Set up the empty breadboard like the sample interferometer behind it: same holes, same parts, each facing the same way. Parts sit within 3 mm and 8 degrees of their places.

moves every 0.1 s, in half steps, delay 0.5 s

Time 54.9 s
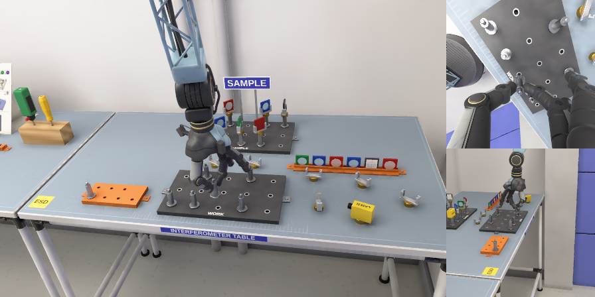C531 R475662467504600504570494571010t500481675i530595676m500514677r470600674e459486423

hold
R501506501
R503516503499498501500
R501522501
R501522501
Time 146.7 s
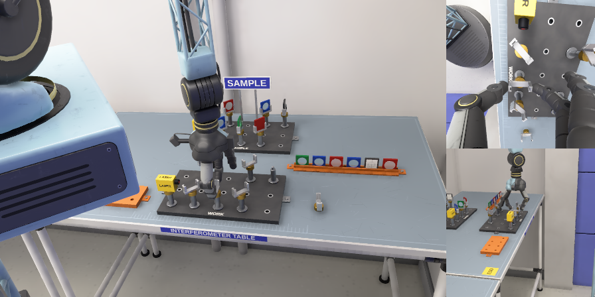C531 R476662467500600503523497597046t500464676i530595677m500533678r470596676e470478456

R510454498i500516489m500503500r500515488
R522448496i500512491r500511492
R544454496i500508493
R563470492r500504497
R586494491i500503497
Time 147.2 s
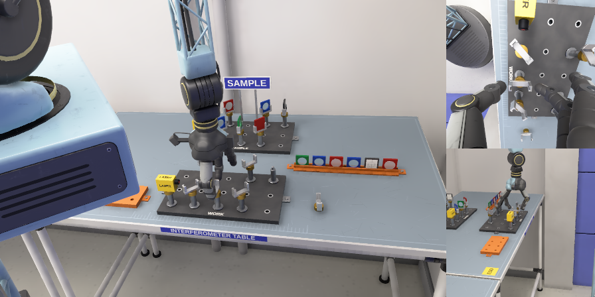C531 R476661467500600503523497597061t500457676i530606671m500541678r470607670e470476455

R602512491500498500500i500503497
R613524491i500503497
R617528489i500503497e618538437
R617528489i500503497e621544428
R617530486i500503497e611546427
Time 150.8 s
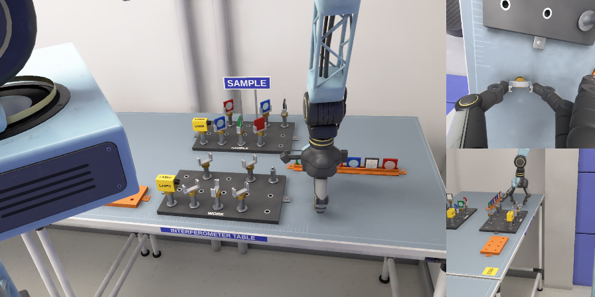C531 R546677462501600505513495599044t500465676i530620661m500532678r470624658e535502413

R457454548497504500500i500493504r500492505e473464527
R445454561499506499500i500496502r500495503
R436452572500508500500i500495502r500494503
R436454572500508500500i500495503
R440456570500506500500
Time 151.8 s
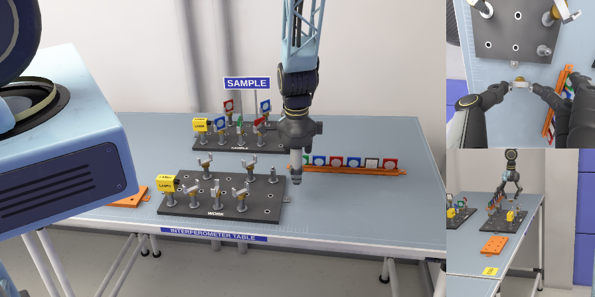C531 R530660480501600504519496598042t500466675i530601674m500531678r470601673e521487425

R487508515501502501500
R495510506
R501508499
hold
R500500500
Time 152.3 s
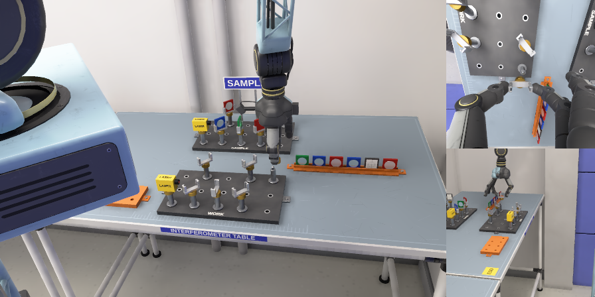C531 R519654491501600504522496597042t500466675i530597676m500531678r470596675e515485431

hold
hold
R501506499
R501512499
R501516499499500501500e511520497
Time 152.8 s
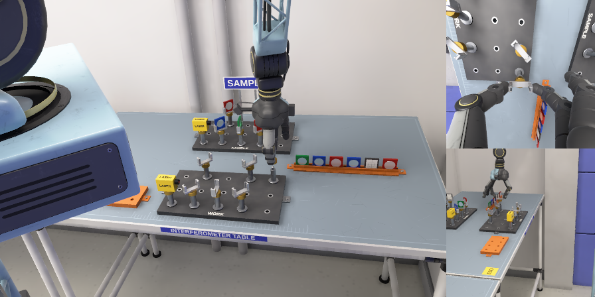C531 R518656493501600504523496597042t500466675i530595676m500531678r470594677e514487432

R500516500e510516495
R501514499
R499512499
R499508501
R500506500
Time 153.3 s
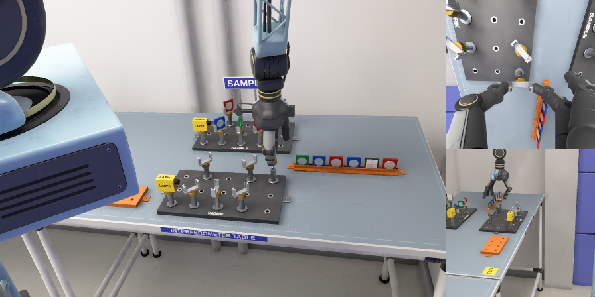C531 R518657493501600504523496597042t500466675i530595676m500531678r470594677e514488433

hold
hold
R499500499
hold
hold
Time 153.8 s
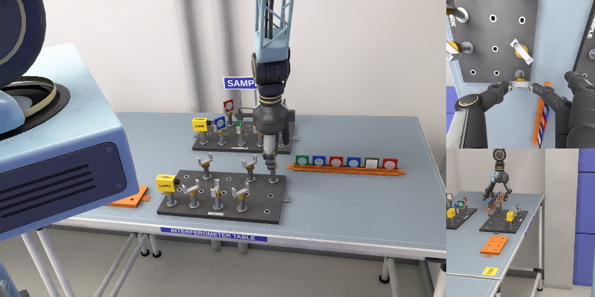C531 R518661493500600504523497597042t500466675i530595676m500531678r470594677e515491433

hold
R500502500t500507499m500489498
R500504500t500501500m500499500
R500506500t500499500m500501500
R500506500
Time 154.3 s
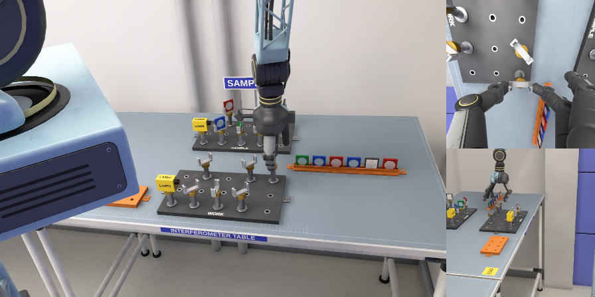C531 R518661493500600504523496597042t500466675i530595676m500531678r470594677e515492433

R500502497t500499500
Rt500499500i500502499m500501500r500502499
R500496500t500495500i500504498m500505500r500504498
R500494500t500493500i500516491m500507500r500516491
R500484500t500495500i500520489r500520489
R501474499i500517490m500502500r500520488
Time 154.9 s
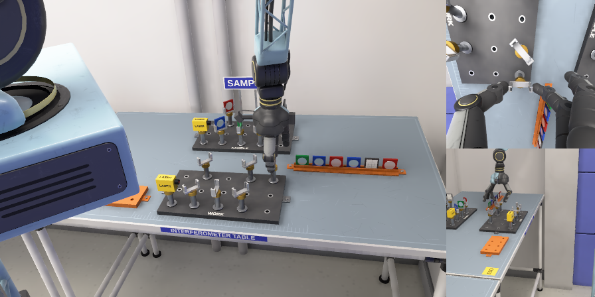C531 R518662493500600504523497597046t500464676i530595676m500534678r470594677e515493433

R510462504i500512491r500515489
R519460509i500510492r500508493
R536472516501500499500i500509493r500505496
R554488524i500505496r500503497
R574508531i500502498
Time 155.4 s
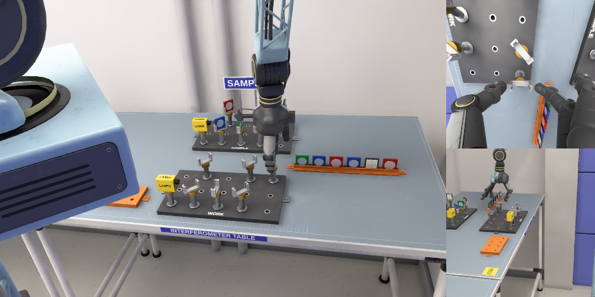C531 R518660493500600504523496597057t500459676i530611667m500540678r470611668e515491433

R587520538503500500500i500501499r500505496
R593528540r500507494e537578480
R593526540e529578483
R584526535503500497500e522576487
R573526533e512572495
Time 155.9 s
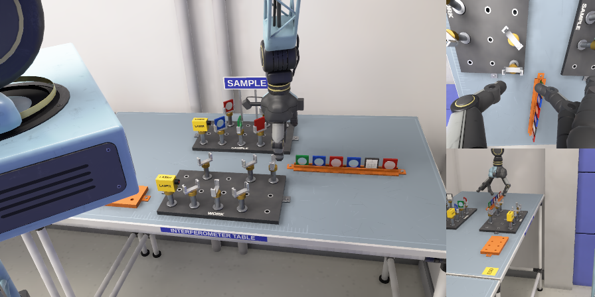C531 R526654497501600504523496597057t500459676i530623658m500539678r470619662e518488429

R557528524e505562497
R539526519e499548501
R520524510
R507516504
R500510500
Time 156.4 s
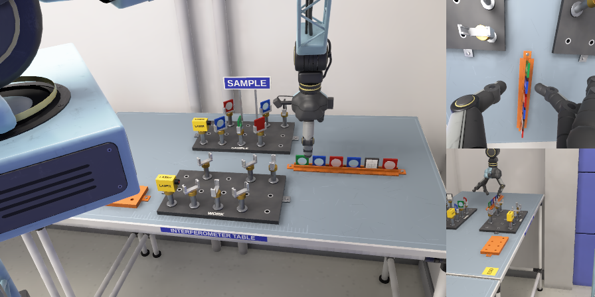C531 R548660507501600505523495597057t500459676i530625656m500539678r470624657e526507425

hold
hold
hold
R501504499t500503500m500497500
R501510499t500505500m500495500
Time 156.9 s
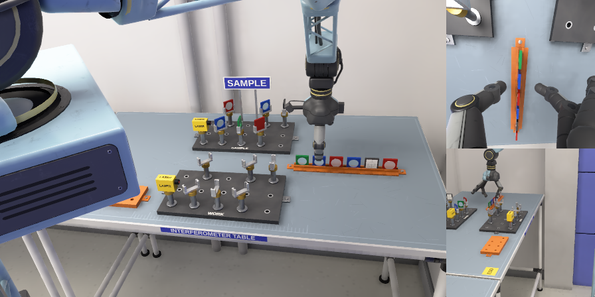C531 R556666510501600506523494597057t500459676i530625656m500539678r470625657e526519425

R499512499m500495500
R499512499t500505500m500495500
R500510500t500505500m500495500
R501512499503500500500t500505500m500495500
R500512500t500505500m500495500
R499512499t500505500m500495500
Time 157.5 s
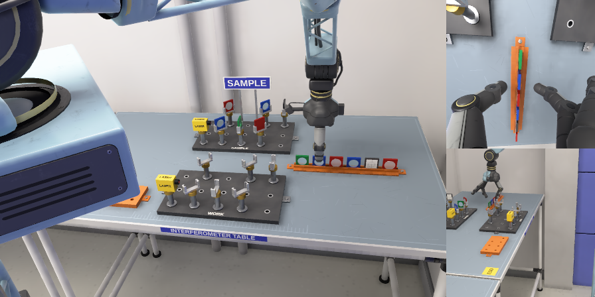C531 R556668510502600506523494597052t500461676i530625656m500536678r470625657e526520425

R500510500t500505500m500495500
R500510500t500505500m500495500
R500510500t500505500m500495500
R499506499t500504500m500495500
R499504499t500504500m500495500
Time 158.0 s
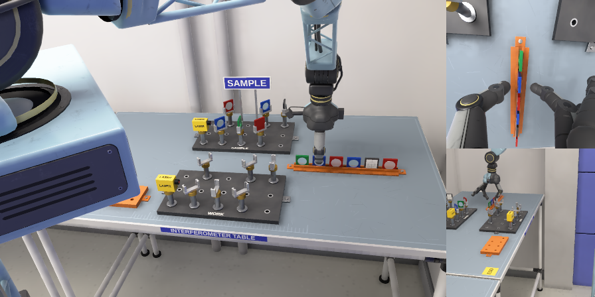C531 R556671510502600507523493597038t500468676i530625656m500529678r470625657e526522425

R500502500t500504500m500495500
Rt500504500m500495500
R500502500t500504500m500495500
Rt500504500m500495500
Rt500504500m500495500
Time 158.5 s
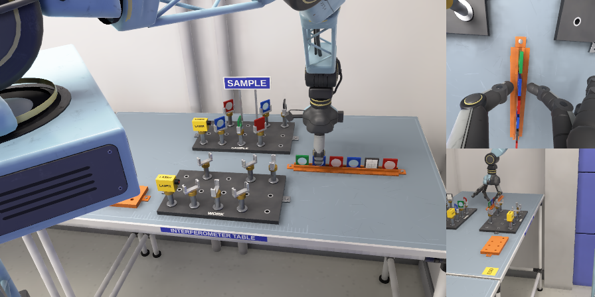C531 R555673510502600507523493597025t500474676i530625656m500522678r470625657e525525425

R501502499t500504500m500495500
Rt500504500m500495500
R500502500t500504500m500495500
R500500500t500504500m500495500
R500502500t500499500m500499499
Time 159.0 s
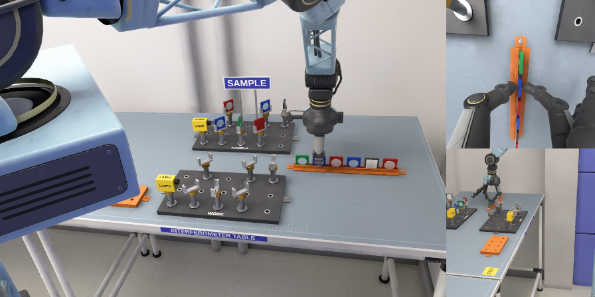C531 R555673510502600507523493597013t500479676i530625656m500515678r470625657e525525426

Rt500504498i500498502m500492496r500499501
Rt500509496i500493506m500485492r500495504
R500496500t500513494i500493506m500480490r500491508
R500484500t500512495i500492506m500482491
R500470500i500492506r500492506
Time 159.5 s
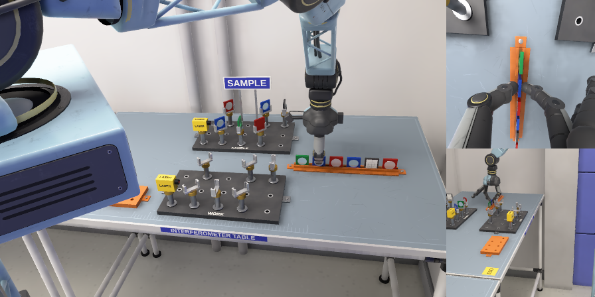C531 R555674510502600507523492597003t500484676i530625656m500510679r470625657e525526426

R499450499500496500500i500492506r500492506
R493434496500490500500i500492505r500492506
R484424497500484500500i500492505r500492505
R471428493499478501500i500492505r500495503
R453436490499472501500i500492505r500498501e508430483
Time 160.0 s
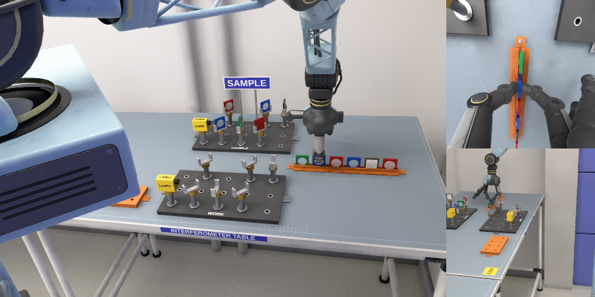C531 R556671510502600507523492597000t500485675i530616664m500508677r470616665e526523425

R438444485499470501500i500492505r500496502e505430483
R422454482500468500500i500492504e498432490
R411464479500466500500
R400476477499464501500r500496502
R394484475499462501500i500497501r500496502
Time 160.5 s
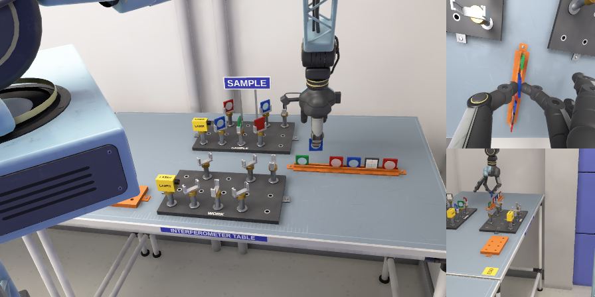C531 R551656509501600508510492599000t500485675i530605671m500508677r470606671e527509423

R389488474500462503500
R391490475500462503500r500497501
R402492477499466501500e479472511
R415496481500470500500r500497501e481480512
R433504485499476501500r500497501e484490512
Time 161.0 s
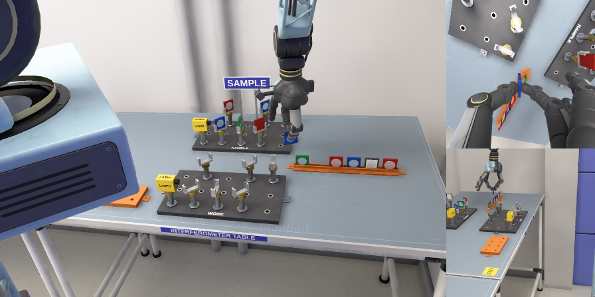C531 R530647504499600508481492598000t500485675i530596676m500508677r470601674e526492422

R451512489499484501500e488500513
R474518493499492501500e493508510
R490518496e499514507
hold
hold
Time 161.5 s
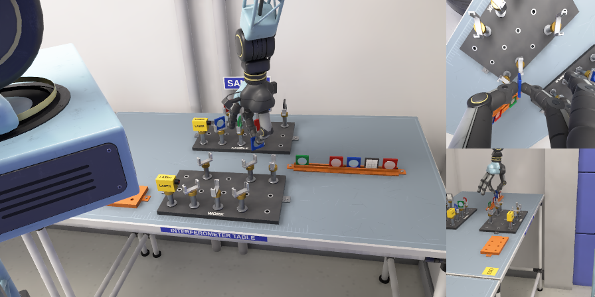C531 R505645498497600508452491588000t500485675i530594676m500508677r470597675e520482425

hold
hold
R499506501499500501500
R497512503496500502500
R499516501
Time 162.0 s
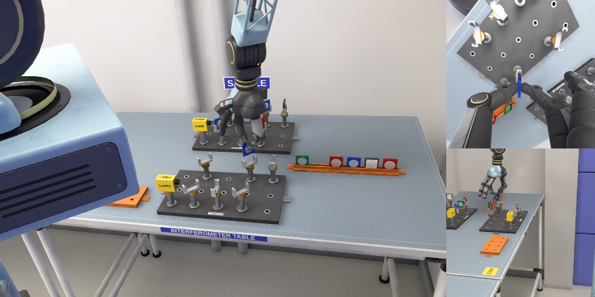C531 R501648497496600507448492585000t500485675i530594676m500508677r470595676e518484428

R500516503
R503512500
R501510499
R500508500
R499508499
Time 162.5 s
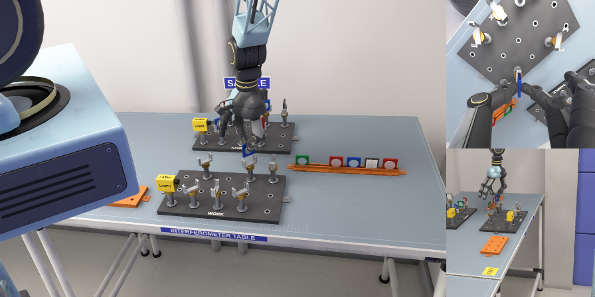C531 R500650497495600506448493585000t500485675i530594676m500508677r470595676e518485428

hold
hold
R500500500
hold
hold
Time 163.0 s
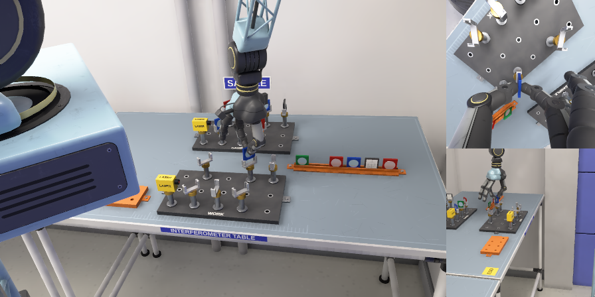C531 R501653497495600505448493585000t500485675i530594676m500508677r470595676e518489429

R500508500t500506498m500491497
R500516500t500499500m500499500
R500520500m500501500
R500514500t500499500
Rm500501499
Rt500499500
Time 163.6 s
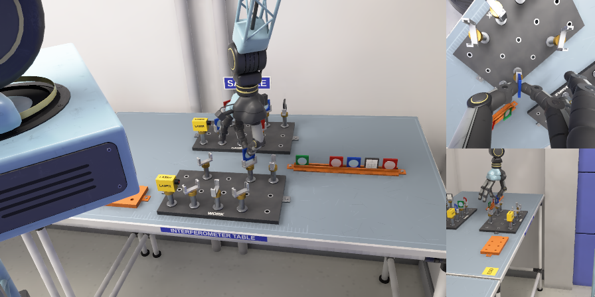C531 R501653497495600505448493585000t500485675i530594676m500508677r470595676e518489429

R501498499t500495500i500502499m500505500r500502499
R500494500t500489500i500515492m500513500r500515492
R500484500i500517491r500517491
R503472500t500494501i500517490m500509501r500517490
R513462501499506499500i500515489r500515489
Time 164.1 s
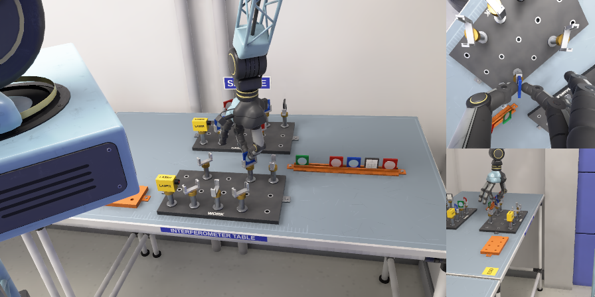C531 R500657497495600506448493585005t500483675i530594676m500511677r470595676e518492430

R527460503499512499500t500501501i500513490r500513490
R550474507500518500500t500501500i500510492r500510492
R574492510500524500500
R594512512500530500500i500503497e534534474
R606520514500534500500r500501499
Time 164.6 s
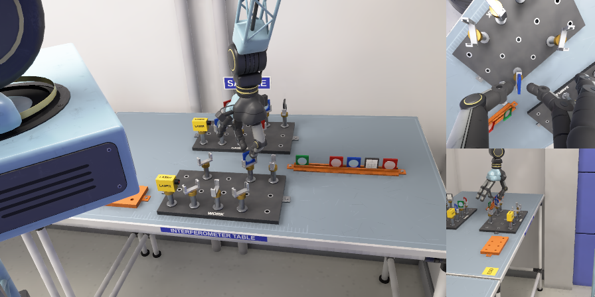C531 R501653497495600506448493585026t500473676i530611667m500523678r470612667e518489430

R608526514500536500500r500501499
R611526514501536499500i500501500
R608528514501536499500
R610526515501536499500
R607526515501534499500e515562492
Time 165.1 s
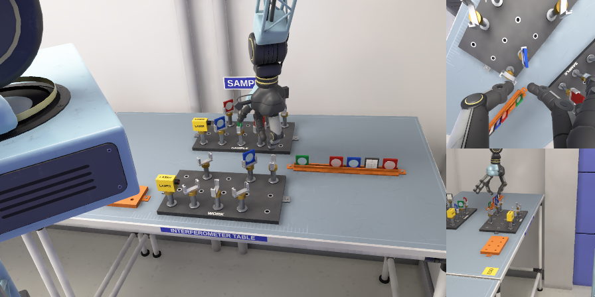C531 R520651500497600506469494595026t500474676i530623657m500524678r470624658e524491423

R606526514503532497500e514566494
R594526512501530496500e507564498
R581526511500528497500
R561526509501522499500
R544526507501514499500
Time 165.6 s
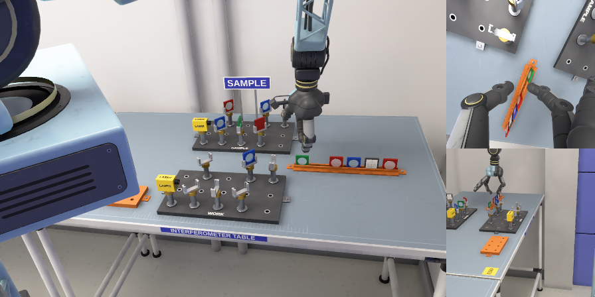C531 R545657504498600506498494600026t500474676i530625657m500524678r470624657e529503421

R526522504503508497500
R509516502
R501510501
hold
hold
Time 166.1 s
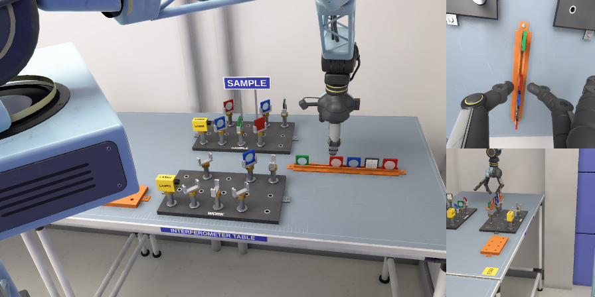C531 R566663507500600506521494598026t500474676i530625657m500524678r470624657e530519420

hold
R499510499499498499500t500502500m500498500
R499524499t500505500m500495500
R497532497m500495500
R499528499t500505500m500495500
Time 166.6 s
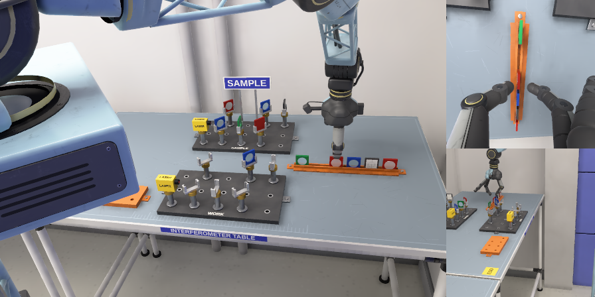C531 R568666507502600507523493597026t500474676i530625657m500524678r470624657e530524421

R500520497t500505500m500495500
R500512500t500505500m500495500
R501506501t500505500m500495500
R500504500t500505500m500495500
Rt500505500m500495500
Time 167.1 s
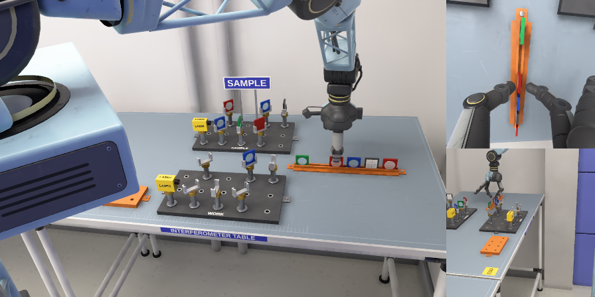C531 R568672507502600507522493597017t500479676i530625657m500519678r470624657e528529422

R501502499t500505500m500495500
R500502500t500501499m500498499
R500504500t500505498i500498501m500491496r500497503
R499502499t500509495i500495505m500483491r500494505
R499498499t500513494i500492506m500479490r500493506
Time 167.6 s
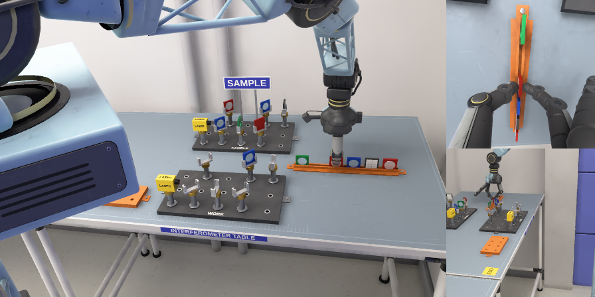C531 R568674507502600507522493597005t500485676i530625657m500513678r470624657e528531422

R500486500i500492506r500492506
R500472500i500492506r500492506
R500450500500498500500i500492505r500492506
R496434499499494501500i500492505r500492505
R482422500499490501500i500492505r500492505
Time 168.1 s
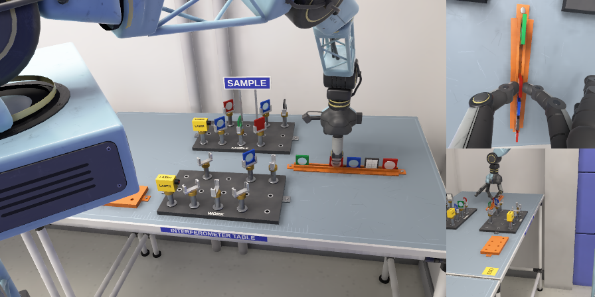C531 R568674507502600507522493597001t500487675i530621660m500511678r470621660e528531422

R465422501499484501500i500492505r500492505e509418487
R442428499500482500500i500492505r500492505e505412488
R423438499500480500500i500492504r500492505
R405452498499480501500i500491504r500492504
R395466500499478501500
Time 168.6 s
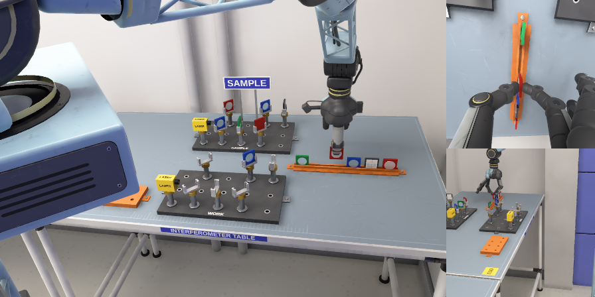C531 R567663507502600507520493598000t500487675i530609668m500510677r470609668e529522421

R391480499499478501500
R388486499500478503500r500497501
R387488498500478503500e473462521
R387488498499478501500e469464523
R389488498499478501500e466466526
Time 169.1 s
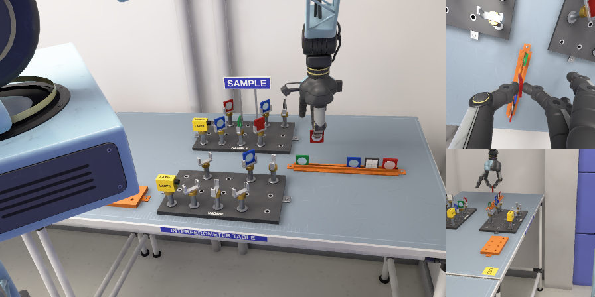C531 R550648507501600507503493600000t500487675i530597675m500510677r470598675e529500420

R388490499499478501500e461468529
R388490499500478500500e458468529
R387490498500478500500e455472532
R388488499500478500500e452472532
R389490498499478501500e449472533
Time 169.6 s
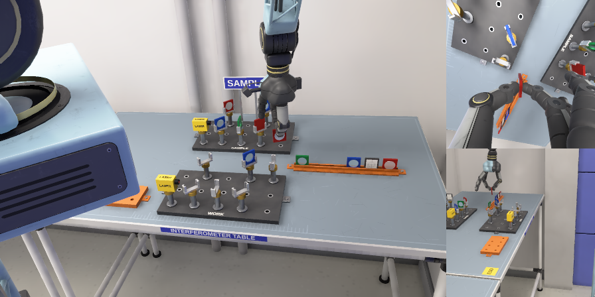C531 R521644506500600507484493598000t500487675i530595676m500510677r470594676e521488425

R389492498499478501500e449478533
R394492499500478503500
R404502500500482503500
R421512499500484500500
R446526500500488500500
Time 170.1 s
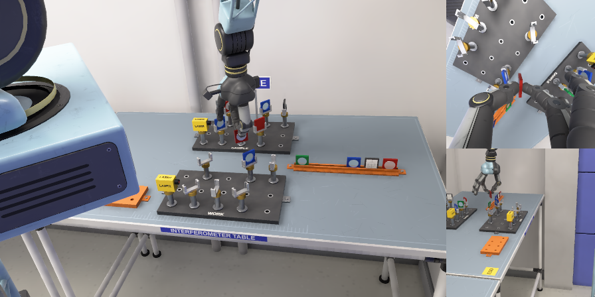C531 R490642505498600507463493593000t500487675i530595676m500510677r470594676e507478435

R466534499500490500500
R489532498
R497520497
R500508500
R500502500
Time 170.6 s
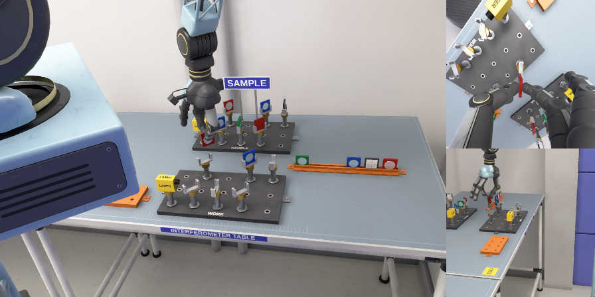C531 R468643505497600507449492586000t500487675i530595676m500510677r470594676e495477443

hold
hold
hold
R500504497503500500500
R501510496504500501500
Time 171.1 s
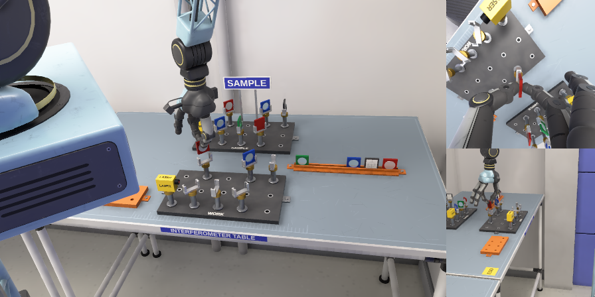C531 R466648505496600507448492585000t500487675i530595676m500510677r470594676e494480445

R503516497
R503516500
R500514500
R499510499
R499508499501500499500
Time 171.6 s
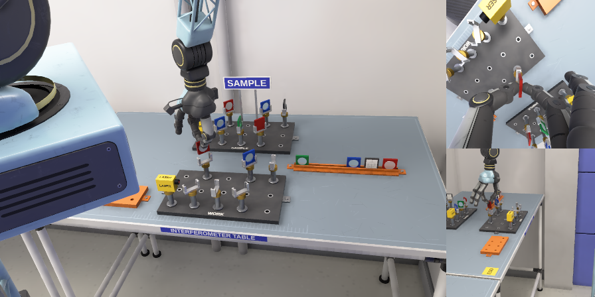C531 R466649505496600508448491585000t500487675i530595676m500510677r470594676e493480446

R501506499
hold
hold
hold
R500508500t500506498m500490496
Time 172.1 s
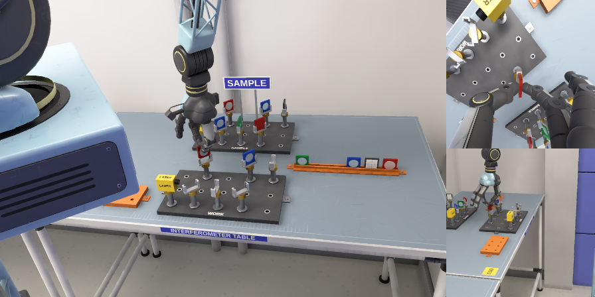C531 R467652505496600508448491585000t500487675i530595676m500510677r470594676e493483447

R500518500t500501500m500499500
R500520500t500499500m500501500
R500516500
Rt500499499m500500499
R500502497t500498500i500502499m500501500r500502499
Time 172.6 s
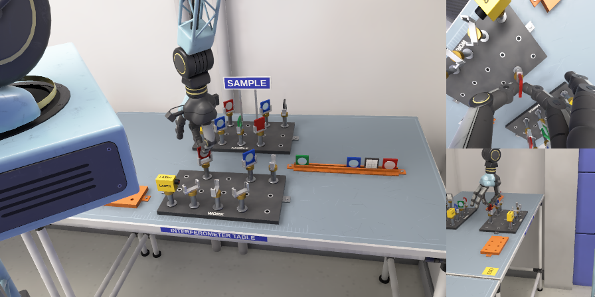C531 R467654505496600509448490585000t500487675i530595676m500511678r470594676e492483448

R500496500t500494500i500504498m500505500r500504498
R500492500t500489500i500516491m500510500r500516492
R500482500i500520489m500510500r500520489e512490489
R503470500i500517490r500519488e516482485
R511454499500506500500t500497500i500515490r500514490e516466479
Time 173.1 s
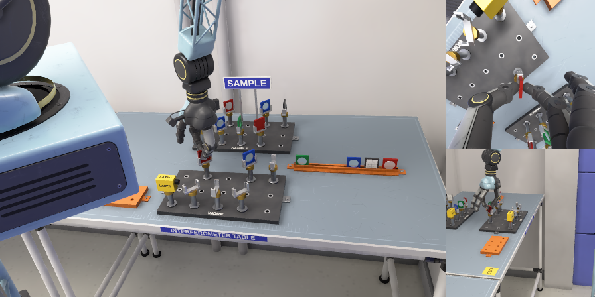C531 R467657505496600509448490585005t500485675i530595676m500513678r470594676e491486449

R523442502499512501500i500510492r500511491e517458475
R544448505499518501500i500508494e528464469
R570464506497522500500e542482465
R592488508497526500500i500504496r500502498e555508466
R610502509499528501500e559524467
